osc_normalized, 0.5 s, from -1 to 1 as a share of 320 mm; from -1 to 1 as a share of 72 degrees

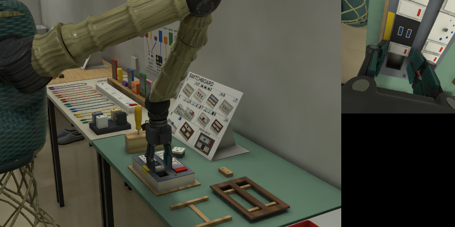R 497 -266 79, 1 0 -100, 97 -24 1, 52. Base. Camera -431 -1473 789, 60 73 -32, 77 -64 -2

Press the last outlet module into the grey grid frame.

[0.202, 0.139, 0.103, -0.001, 0.003, -0.566, -0.04, 0.000, 0.000, 0.000]
